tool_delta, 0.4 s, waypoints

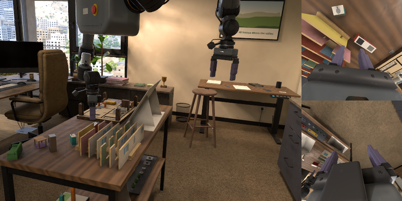R 331 142 1051, 0 100 0, 63 0 -78, 94. L -294 417 1211, 0 100 0, -25 0 97, 44. Base. Camera 544, 1 25 97, 100 -5 0

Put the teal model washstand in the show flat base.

R500500500 L524482502500500445500
